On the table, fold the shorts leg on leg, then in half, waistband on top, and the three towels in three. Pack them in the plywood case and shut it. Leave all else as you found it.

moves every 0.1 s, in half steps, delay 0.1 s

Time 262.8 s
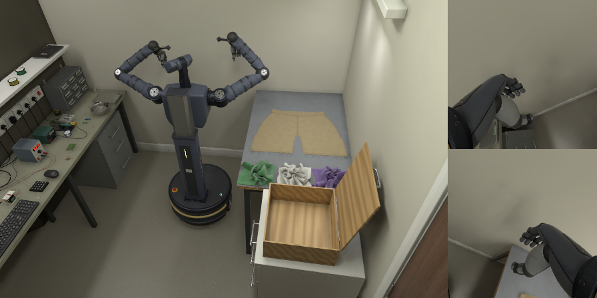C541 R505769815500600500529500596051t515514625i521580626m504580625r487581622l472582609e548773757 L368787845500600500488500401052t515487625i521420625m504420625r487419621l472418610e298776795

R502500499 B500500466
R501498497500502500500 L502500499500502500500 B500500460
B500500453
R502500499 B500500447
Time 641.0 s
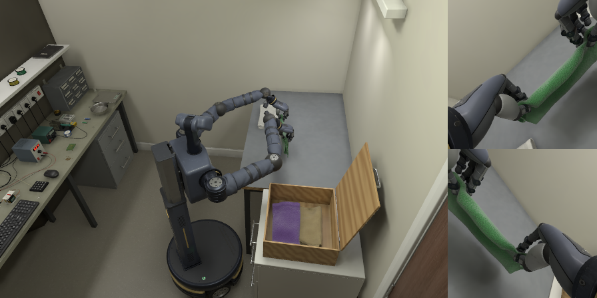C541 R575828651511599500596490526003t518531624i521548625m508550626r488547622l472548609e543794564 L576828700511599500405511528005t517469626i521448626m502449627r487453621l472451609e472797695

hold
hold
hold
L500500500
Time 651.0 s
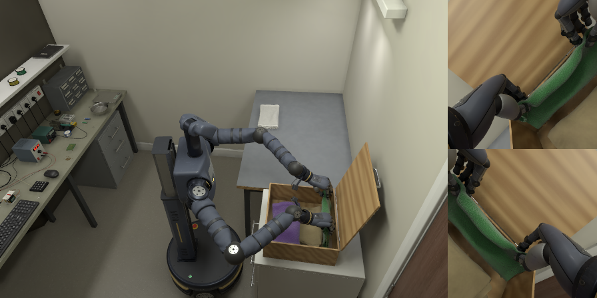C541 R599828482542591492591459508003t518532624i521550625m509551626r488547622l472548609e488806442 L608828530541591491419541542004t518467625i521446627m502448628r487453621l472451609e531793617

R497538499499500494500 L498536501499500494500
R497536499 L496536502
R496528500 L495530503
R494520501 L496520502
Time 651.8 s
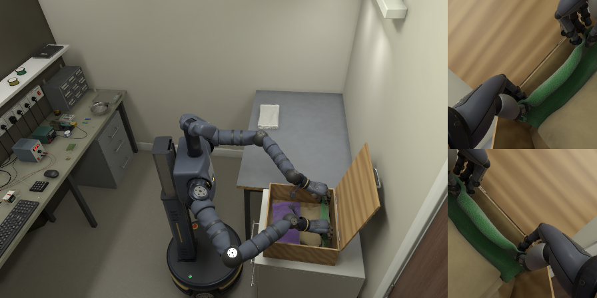C541 R598838482545589491589456508003t518533624i521550626m509551627r488547622l472548609e486810442 L607838530545589491421544542004t518466625i521446627m502448628r487453621l472451609e532798618

hold
hold
hold
hold
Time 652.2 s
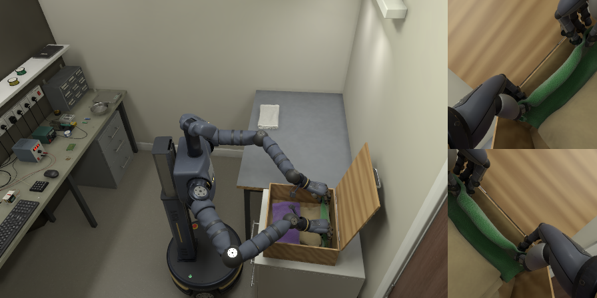C541 R598838482545589491589456508003t518533624i521550626m509551627r488547622l472548609e486810442 L607838530545589491421544542004t518466625i521446627m502448628r487453621l472451609e532798618

hold
R491502500499500503500 L492502502501500502500
R483506502 L484506504
R475510504500500504500 L475510504500500504500
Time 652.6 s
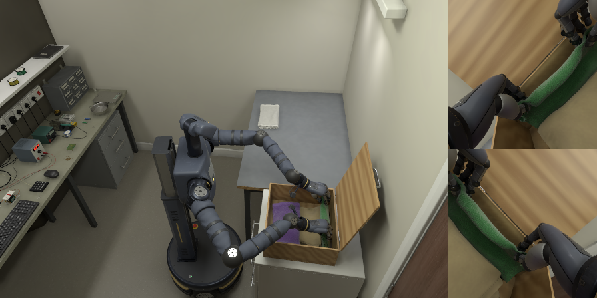C541 R597838482544589491590457508003t518533624i521550626m509551627r488547622l472548609e485810441 L607838530544589491420543542004t518466625i521446627m502448628r487453621l472451609e532798618

R467514506502500508500 L470514507499500507500
R465516507502500508500 L465518507500500509500
R467520506502500508500 L465520507503500510500e502494512
R469522506501500511500e487494493 L467520506503500510500
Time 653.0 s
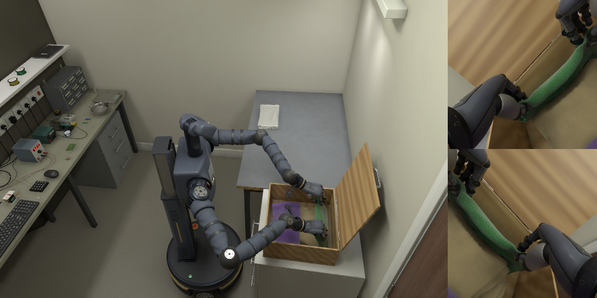C541 R590842484539592492592461508003t518532624i521550625m509551627r488547622l472548609e481810439 L599842532539592492418539542004t518466625i521446627m502448628r487453621l472451609e532798622

R469522506501500511500e491494496 L472520506503500510500
R476516506502500508500e491496496 L476518506502500508500
R482514505501500506500e494498497 L482514505501500506500
R492506502 L492506502500500504500
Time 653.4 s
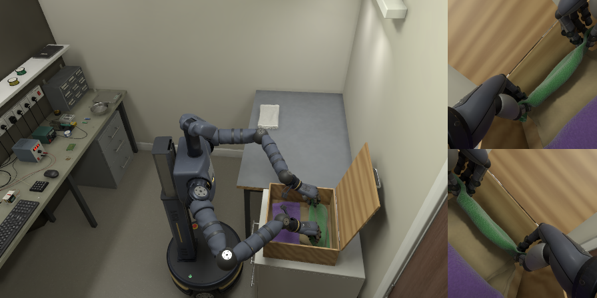C541 R584846485534594493594467508003t518532624i521550625m509551626r488547622l472548609e479809438 L594846533534594493416533543005t518467625i521446627m502448628r487453621l472451609e532798623

R497502499501500502500 L498502501
hold
hold
hold
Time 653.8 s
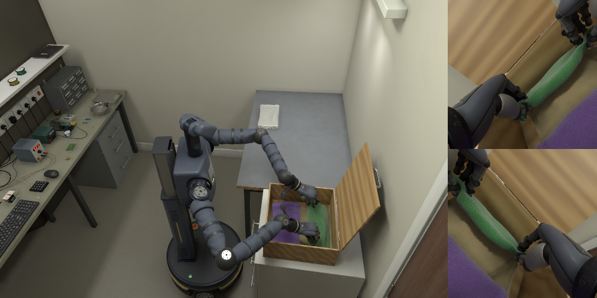C541 R583847485532594494595468507003t518532624i521550625m509551626r488547622l472548609e479809438 L593847533532594493416532543005t518467625i521446627m502449628r487453621l472451609e532798624

R496502502499500503500 L496502502502500504500
R492506502500500504500 L492506502501500506500
R490510503502500508500 L490510503502500508500
R488514502501500511500 L488514502503500510500
R486516503501500511500 L486516503503500510500
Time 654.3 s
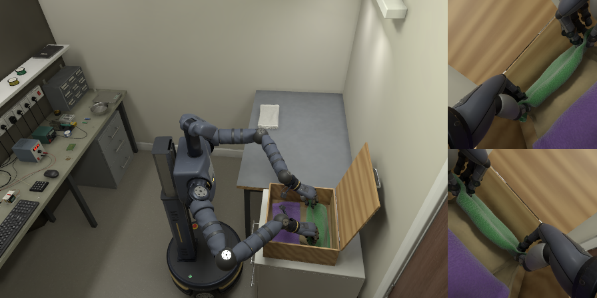C541 R582848485529596494596471507003t518532624i521549625m509551626r488547622l472548609e479809438 L591848533528596494414528543005t518467625i521446627m502449627r487453621l472451609e532799624

R486514503501500511500 L486516503501500511500
R489512501502500508500 L489512504500500509500
R492508502501500506500 L492508502501500506500
L496504502502500504500
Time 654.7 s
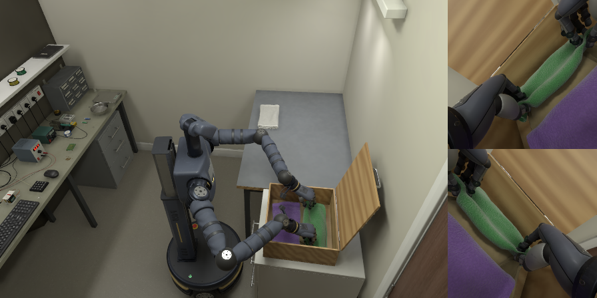C541 R579852486522598496597479507003t518532624i521549625m509551626r488547622l472548609e479809438 L588852534521598495413521544005t518467625i521447627m502449627r487453621l472451609e532800624

R498500501501500502500 L498502501
hold
hold
hold
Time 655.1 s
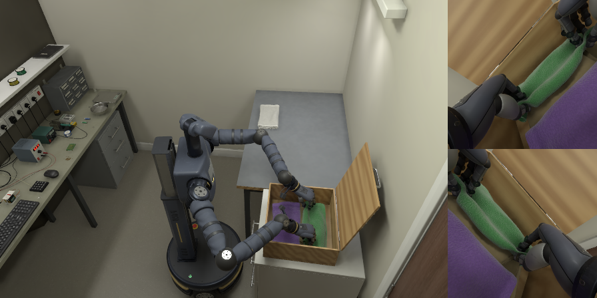C541 R578852486520598496598480507003t518532624i521549625m509551626r488547622l472548609e479809438 L588852534521598496412520544005t518467625i521447627m502449627r487453621l472451609e532800624

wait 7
R498500501499500503500t502539481 L498498501500500504500
R496498500501500506500t501531487i498486493m496493495r499506501l499506501 L496498502501500506500t501466485i498518492m502508495r500494501l498494502
R496498500502500508500t498507497i500507500m496510499r499521502l497516502 L496498502501500506500t498492496i500496499m501490498r499485502l497481503
R496498502501500506500t497485501i499527501m497526500r499531502l499528501 L496498500501500506500t497515499i500476499m501472500r498470501l499473501
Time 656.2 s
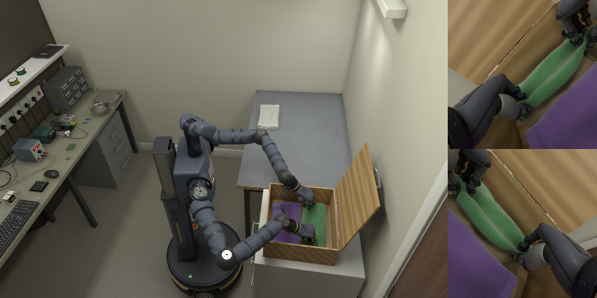C541 R578852486518598497598483507004t518532624i525549625m506552626r487551622l471552610e480808438 L587852534518598496412518544006t519468626i524446627m502448627r487449622l471447610e532799624

R496498502501500506500t496478501i497529500m499523500r500527500l502527499 L496496500501500506500t496522499i497475499m501474499r500476500l502475499
R496498500501500506500t498478500i497521498m499516499r501514498 L496498500502500508500t497524499i497477497m502482498r502487499l502485498
R496498502501500506500t499490499i498510499m500509499r501505498l502508498 L496498500502500508500t499511499i498490499m501493498r502492499l502492498
R496498502502500508500t500498500i499504500m500505500 L496498502501500506500t500502500i500498500
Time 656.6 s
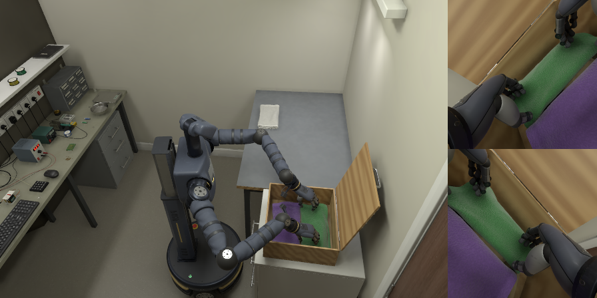C541 R577852486514599497599487507048t515514625i522578625m504577626r487580623l472580610e480808439 L586852534513599497411513544051t515486624i521421625m504421626r487423623l472420610e532799623

R496498502502500508500i500501500 L496498502501500506500
R496498502501500506500 L496498502501500506500l500499500
R496498502501500506500 L496498500501500506500t500499500i500501500m500501500
R496498500501500506500 L496498500501500506500
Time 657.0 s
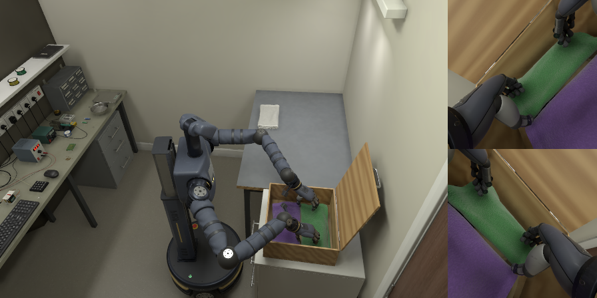C541 R576851487508600498599492507054t515512625i520581625m504581626r487581622l472583609e482808439 L585852535508600498411508544055t515488624i521418625m504418625r488418622l473416609e532798622

hold
hold
hold
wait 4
R500484500501500502500t500503499i500498500m500499499r500498500l500498500 L498482501501500502500t500497500i500502500r500502500l500502500
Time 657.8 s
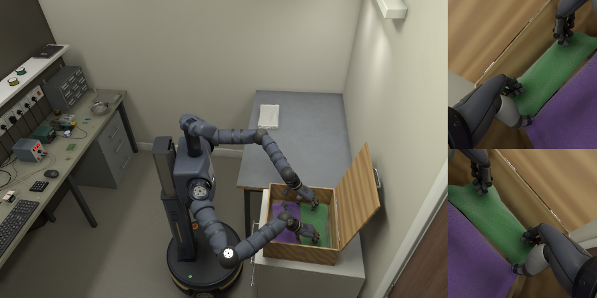C541 R575851487505600499600495507054t515512625i520581625m504581626r487581622l472583609e482807439 L585851535506600499410506544054t515488624i521419625m504419625r488418622l473416609e532798622

R498464501t501510499i500495500m500497499 L498464501t501490500i500505500m500502500
R498440501499500503500t500504500i500498501m500498500 L498440501501500502500t500496500i500502500m500501500
R497422504499500503500t500499500 L497424504500502504500t501490499i500506500m500504500e498456501
R497412506501502502500 L498412505t500504500i500499500m500501500e496448502
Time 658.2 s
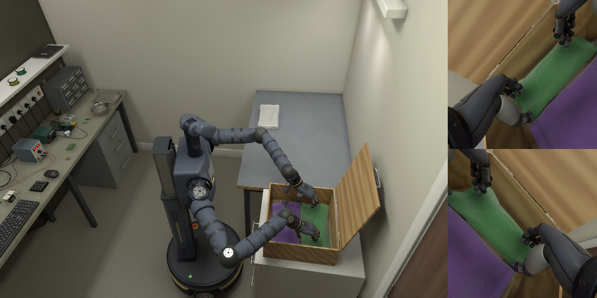C541 R575844487504600499600496507045t515518624i520578625m504579625r487580622l472582609e483806439 L585844535504600499410504544045t515482624i521422625m504420625r488420622l473418609e532795622

R495412507501502502500 L498412508501502502500i500498500
R492424511499502503500e515472506 L497424511501502502500
R493440517499504503500 L500442516501502502500
R498458533501506502500 L506458531501504502500
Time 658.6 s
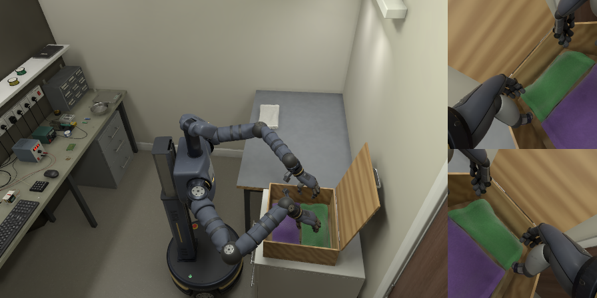C541 R574826488503600499600497505049t515515624i520579626m504579625r487580622l472581609e486800441 L584826536502600499411502546048t515485624i521422625m504421625r488420622l473418609e531785623

R503470551501506502500 L513470550499506503500
R506478570499508503500 L521478568499508503500
R509480584499508503500 L524482582501508502500
R511486592501508502500 L526486590501508502500
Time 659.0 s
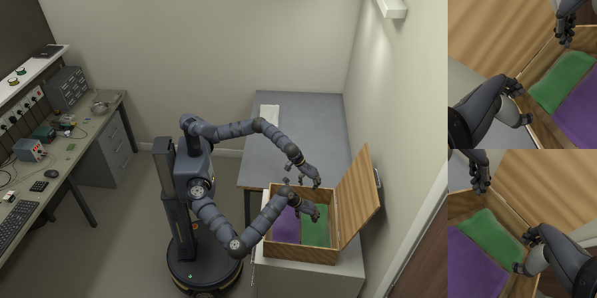C541 R574818501501600499600499499049t515515624i520579626m504579625r487580622l472581609e497797448 L587818548501600499413501550049t515485624i521421625m504421625r488420622l473418609e530783635

R511490592501508502500 L526490590501506502500
R507494585500508500500e553482551 L523496583500506500500e490504558
R505498579500508500500e547482549 L520498578500508500500e487504555
R504498578500508500500e544486551 L518498575500508500500
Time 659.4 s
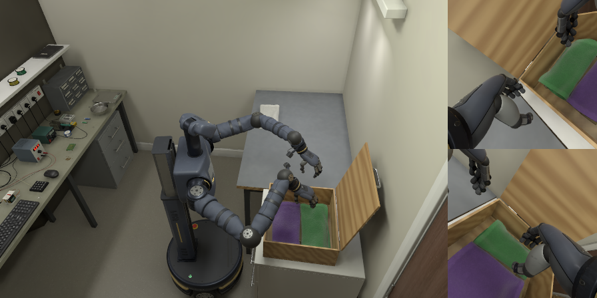C541 R576817518500600500600500494049t515515624i520579626m504579625r487580622l472581609e507795457 L592817565500600500416500554049t515485624i521421625m504421625r488420622l473418609e529784645

R504500578500506500500 L518498575500506500500
R504500578500506500500 L516502576500506500500
R502502579500508500500 L514502576500508500500
R500502580500508500500 L513502575501508502500
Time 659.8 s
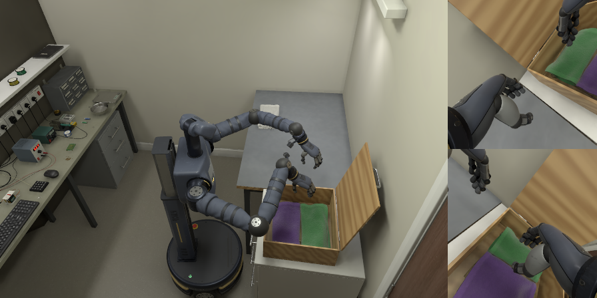C541 R577817537500600500599500488049t515515624i520579626m504579625r487580622l472581609e518792472 L596817583500600499419501559049t515485624i521421625m504421625r488420622l473418609e525787658

R502500579500506500500 L513500575501506502500
R502500579500506500500 L513500575500506500500e483502536
R500502580500508500500 L512502576500508500500
R498504581501508497500 L513502577500508500500
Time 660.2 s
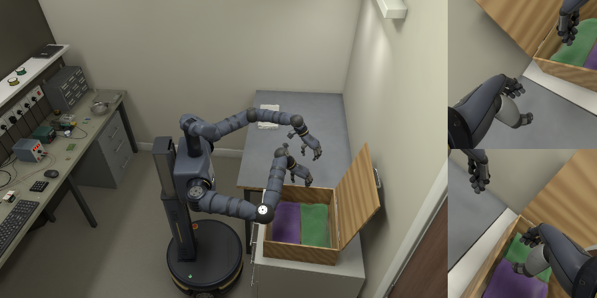C541 R577817554499600500598500482049t515515624i520579626m504579625r487580622l472581609e525791488 L599817600500600500422500563049t515485624i521421625m504421625r488420622l473418609e521789666

R499504578500506500500e519486572 L511504574500506500500
R500504564500506500500e511474558 L507504560500504500500
R499502544e504472537 L504502541500504500500
R498500522e502484520 L503500521
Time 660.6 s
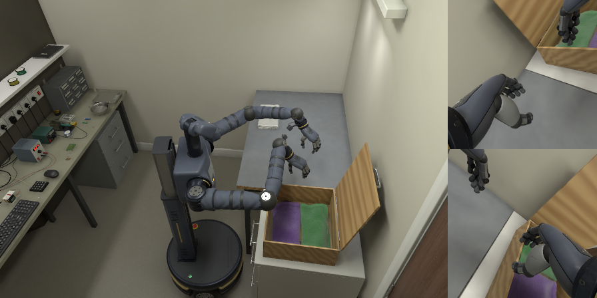C541 R577818569500600499597500478049t515515624i520579626m504579625r487580622l472581609e528786500 L600818614500600499425500566049t515485624i521421625m504421625r488420622l473418609e518791671

hold
hold
hold
hold
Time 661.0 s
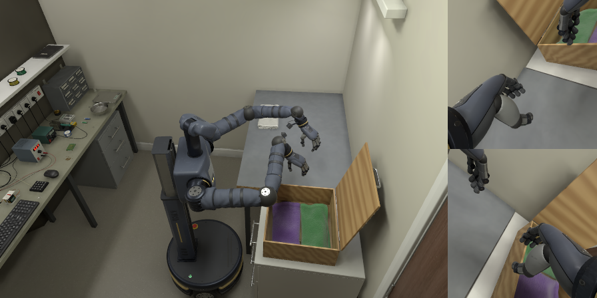C541 R576818571500600499597500477049t515515624i520579626m504579625r487580622l472581609e528786501 L601818616500600499426500567049t515485624i521421625m504421625r488420622l473418609e518791671

hold
L499500498
hold
hold
hold
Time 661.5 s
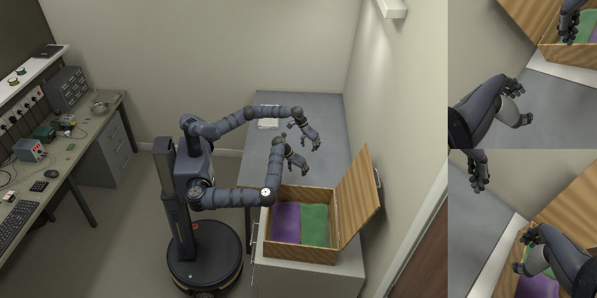C541 R576818571500600500597500478049t515515624i520579626m504579625r487580622l472581609e528786501 L601818616500600500426500567049t515485624i521421625m504421625r488420622l473418609e518791671

B500500501
B500500505
B500500511
B500500517
B500500523
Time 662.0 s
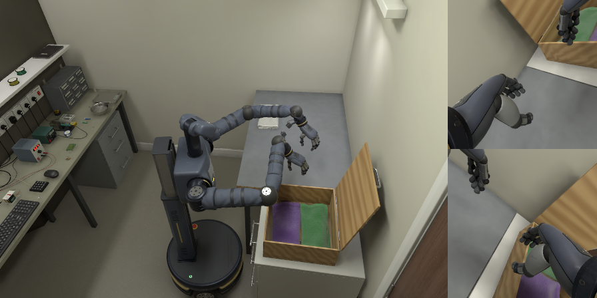C541 R576818574500600500598500480049t515515624i520579626m504579625r487580622l472581609e529786502 L600818619500600500424500565049t515485624i521421625m504421625r488420622l473418609e517791673

R499500503 L499500503 B500500528
B500500533
B500500538
R498500501 L498498501 B500500544
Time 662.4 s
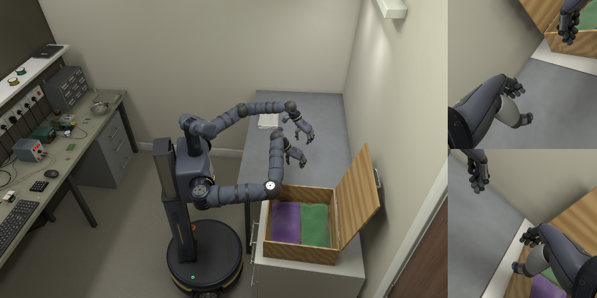C541 R576818587500600500599500488049t515515624i520579626m504579625r487580622l472581609e534786510 L595818634500600500419500558049t515485624i521421625m504421625r488420622l473418609e508791679

B500500549
B500500553
R499498503 L498500501 B500500557
L498500501 B500500561
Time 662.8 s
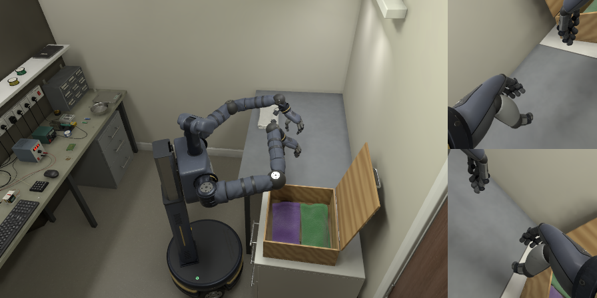C541 R570818612500600500600500506049t515515624i520579626m504579625r487580622l472581609e543786531 L581818662500600500410500543049t515485624i521421625m504421625r488420622l473418609e486791692

B500500565
R498500501 B500500569
B500500573
L498500501 B500500575
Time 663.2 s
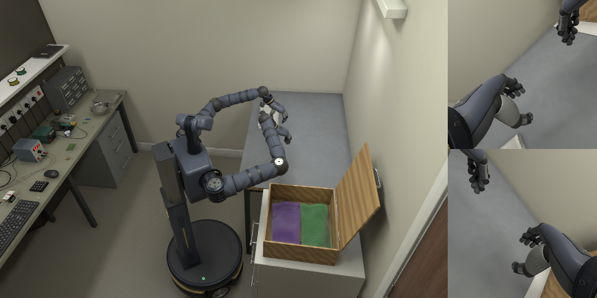C541 R559818640500600500597500526049t515515624i520579626m504579625r487580622l472581609e549786555 L559818691500600499403500524049t515485624i521421625m504421625r488420622l473418609e460791701

B500500578
B500500580
B500500582
B500500584
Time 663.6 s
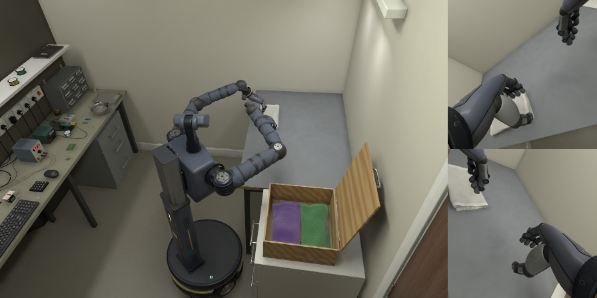C541 R538818668500600500587500548049t515515624i520579626m504579625r487580622l472581609e549786584 L526818718500600499400500500049t515485624i521421625m504421625r488420622l473418609e427791704

B500500586
B500500586
B500500586
B500500587
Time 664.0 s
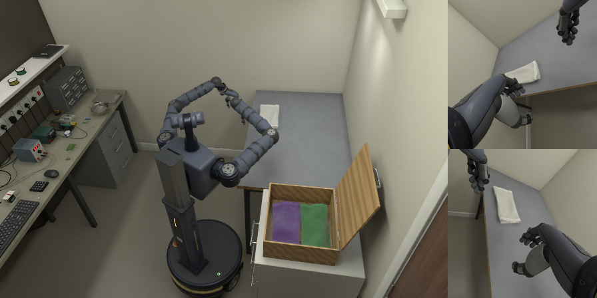C541 R513818690500600500574500567049t515515624i520579626m504579625r487580622l472581609e544786606 L490818736500600499403500478049t515485624i521421625m504421625r488420622l473418609e402791701

B500500587
B500500586
B500500585
B500500583
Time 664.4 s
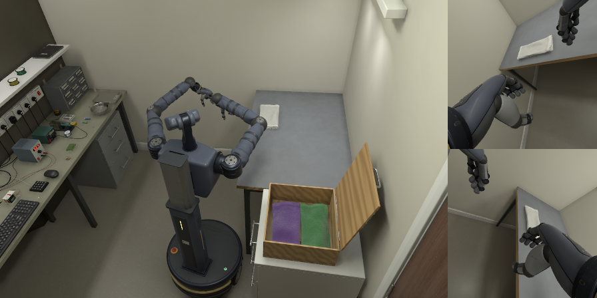C541 R480818708500600500555500584049t515515624i520579626m504579625r487580622l472581609e531786634 L446818746500600500412500453049t515485624i521421625m504421625r488420622l473418609e369791689

B500500581
B500500579
B500500577
B500500574
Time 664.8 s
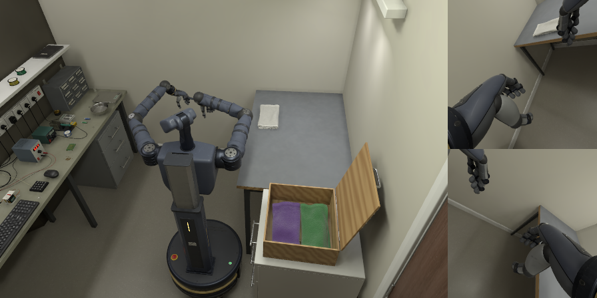C541 R445818715500600500533500594049t515515624i520579626m504579625r487580622l472581609e512786657 L403818744501600500425500433049t515485624i521421625m504421625r488420622l473418609e342791670

B500500571
B500500567
B500500564
B500500560
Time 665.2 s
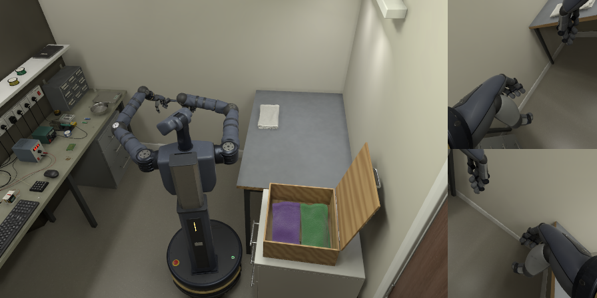C541 R414818715500600500512500599049t515515624i520579626m504579625r487580622l472581609e491786672 L367818734501600500441500419049t515485624i521421625m504421625r488420622l473418609e322791649

B500500555
L503498501 B500500550
B500500545
R503500501 B500500541
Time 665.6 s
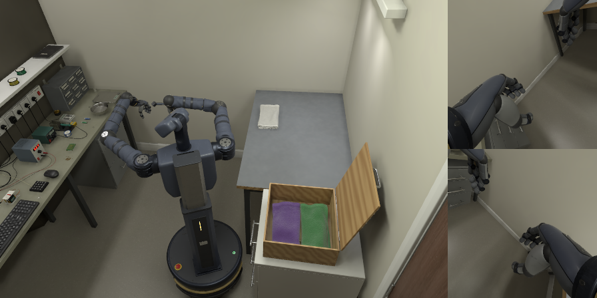C541 R391818710500600500496500600049t515515624i520579626m504579625r487580622l472581609e473786681 L341818722501600500455500411049t515485624i521421625m504421625r488420622l473418609e310791629

B500500536
B500500530
R502500499 B500500525
L503500501 B500500519
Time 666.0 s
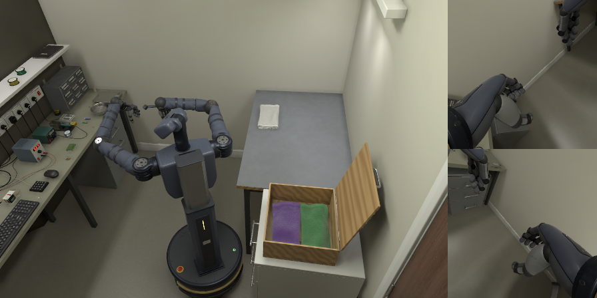C541 R376818705500600500485500599049t515515624i520579626m504579625r487580622l472581609e459786686 L325818711501600500465500406049t515485624i521421625m504421625r488420622l473418609e304791614

R503500501 B500500514
R503500501 L504500503 B500500508
R503500501 B501500502
B506500494
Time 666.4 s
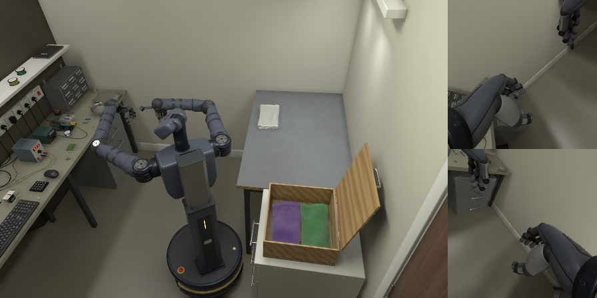C541 R372818704500600500482500598049t515515624i520579626m504579625r487580622l472581609e456786687 L321818708501600500468500405049t515485624i521421625m504421625r488420622l473418609e303791610

B514500484
B523500474
R502502508 L501504506 B532499465
L503504505 B540499457
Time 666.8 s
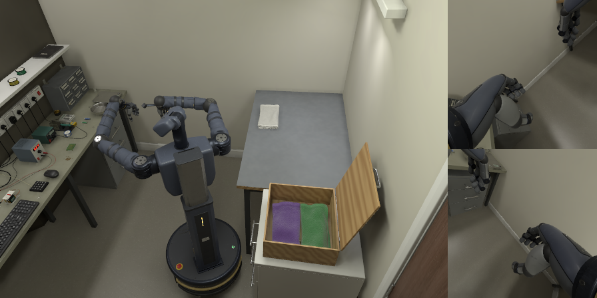C541 R377818713500600500487500599049t515515624i520579626m504579625r487580622l472581609e459786691 L326818720501600500463501407049t515485624i521421625m504421625r488420622l473418609e303791620

B547498450
R502502504500502500500 B553497443
L502500504 B558497437
R504502503 L505500504 B562496434
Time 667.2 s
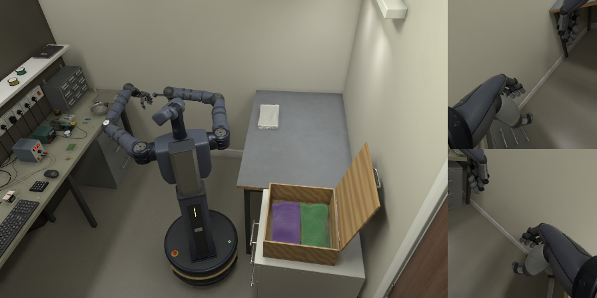C541 R397818744501600500507499600049t515515624i520579626m504579625r487580622l472581609e474786708 L349818760501600500447500415049t515485624i521421625m504421625r488420622l473418609e308791670

L504500503500502500500 B566496430
B568495428
B569495427
B569495427
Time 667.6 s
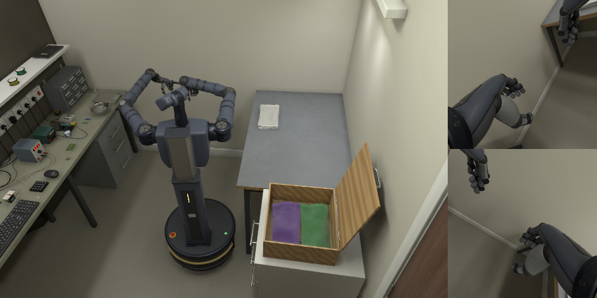C541 R424818772501600500526500597049t515515624i520579626m504579625r487580622l472581609e490786720 L379818797501600500431500428049t515485624i521421625m504421625r488420622l473418609e319791709

B568495430
B565496433
B561496437
B556496441
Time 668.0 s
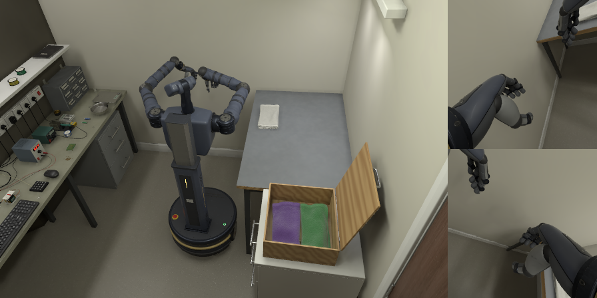C541 R459818797500600500545500589049t515515624i520579626m504579625r487580622l472581609e513786732 L421818831501600499417500444049t515485624i521421625m504421625r488420622l473418609e344791758

B550497446
B544498455
B537498463
L494498497 B528498470
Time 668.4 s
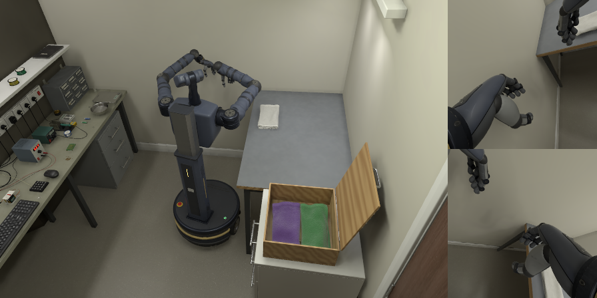C541 R488818810500600500559500581049t515515624i520579626m504579625r487580622l472581609e532786737 L456818849500600499409500458049t515485624i521421625m504421625r488420622l473418609e370791791

R496498497 B519499480
L495496496 B511499490
R492496498 L494496497 B504499494
L495496498500498500500 B500499489
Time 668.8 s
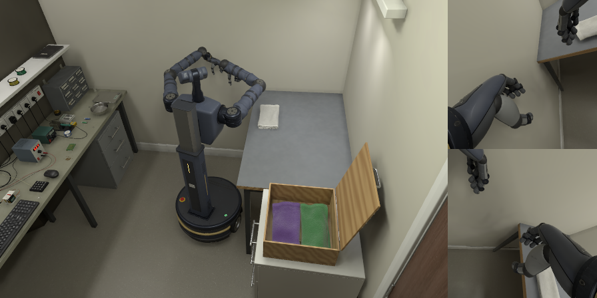C541 R498818813500600500563500578049t515515624i520579626m504579625r487580622l472581609e539786739 L467818855500600500407500462049t515485624i521421625m504421625r488420622l473418609e381791804

B499499477
R505500497 L505500497 B499499464
B500499453
R505500497 L506500499 B500499445
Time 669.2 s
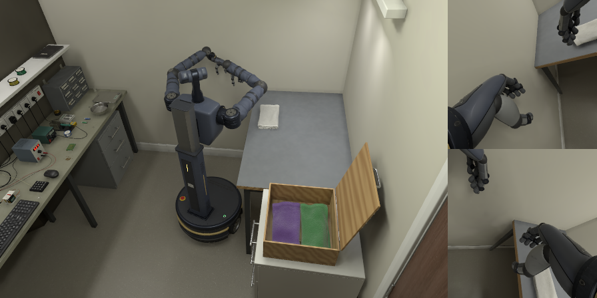C541 R509818807501600500570500572049t515515624i520579626m504579625r487580622l472581609e544786729 L483818850500600499404500470049t515485624i521421625m504421625r488420622l473418609e393791808

B500499438
L501498497 B500499432
R501500497 L501498497502502499500 B500499427
R504500498 B499499423
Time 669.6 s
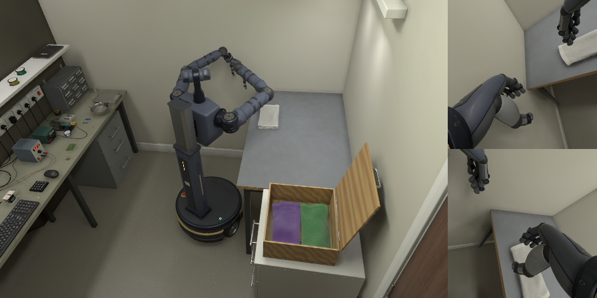C541 R530818792501600500581500559049t515515624i520579626m504579625r487580622l472581609e550786713 L512818840500600499401500488049t515485624i521421625m504421625r488420622l473418609e412791813

L502500499500500500500 B499499421
B500499421
B500499424
B499499428
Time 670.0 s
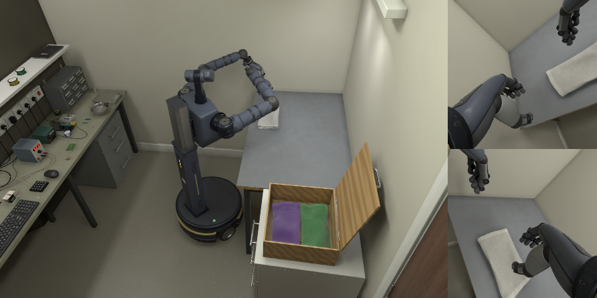C541 R554818767500600500593500538049t515515624i520579626m504579625r487580622l472581609e555786685 L547818817500600500401500512049t515485624i521421625m504421625r488420622l473418609e444791815

B499499433
L496498500 B499499440
B499499449
R498500501 B499499459
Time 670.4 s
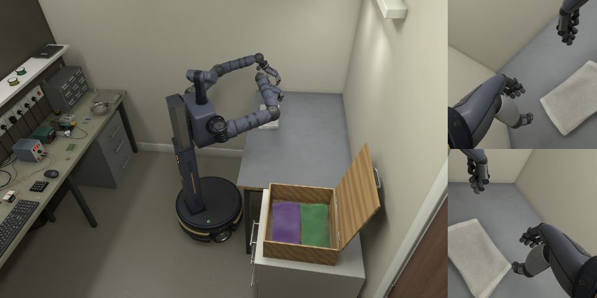C541 R569818740500600500598500518049t515515624i520579626m504579625r487580622l472581609e552786656 L573818790500600500405500532049t515485624i521421625m504421625r488420622l473418609e475791809

R497500504 L497500504 B499499469
B499499481
B500499492
R497500504 L497500504
